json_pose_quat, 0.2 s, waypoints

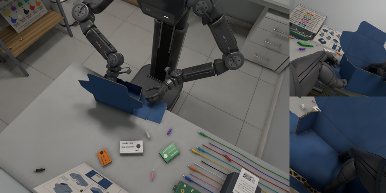R 526 -36 813, 3 0 -100, 99 14 3, 81, tips 12 -11 103, 18 89 104, 5 90 106, -11 91 102, -23 87 86. L 437 136 841, 53 -79 -31, -85 -49 -22, 44, tips 13 -11 104, 17 -68 105, 3 -68 105, -11 -68 102, -23 -69 92. Base. Camera 921 375 1740, -44 -23 -86, -51 86 3
{"right": {"position": [0.526, -0.036, 0.813], "rotation": [0.011, 0.654, 0.756, 0.012], "gripper": 0.081, "thumb": [0.012, -0.011, 0.103], "index": [0.018, 0.089, 0.104], "middle": [0.005, 0.090, 0.106], "ring": [-0.011, 0.091, 0.102], "little": [-0.023, 0.087, 0.086]}, "left": {"position": [0.437, 0.136, 0.841], "rotation": [0.213, 0.666, -0.460, 0.546], "gripper": 0.044, "thumb": [0.013, -0.011, 0.104], "index": [0.017, -0.068, 0.105], "middle": [0.003, -0.068, 0.105], "ring": [-0.011, -0.068, 0.102], "little": [-0.023, -0.069, 0.092]}, "base": [0.000, 0.000, 0.000]}

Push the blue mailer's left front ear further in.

{"right": {"position": [0.526, -0.040, 0.801], "rotation": [-0.002, 0.660, 0.752, -0.004], "thumb": [0.013, -0.009, 0.104], "middle": [-0.002, 0.087, 0.107], "little": [-0.024, 0.088, 0.086]}, "left": {"position": [0.449, 0.087, 0.845], "rotation": [0.299, 0.694, -0.420, 0.502], "gripper": 0.028, "thumb": [0.014, -0.027, 0.102], "index": [0.017, -0.060, 0.104], "middle": [0.003, -0.063, 0.104], "ring": [-0.011, -0.061, 0.102], "little": [-0.023, -0.063, 0.092]}}
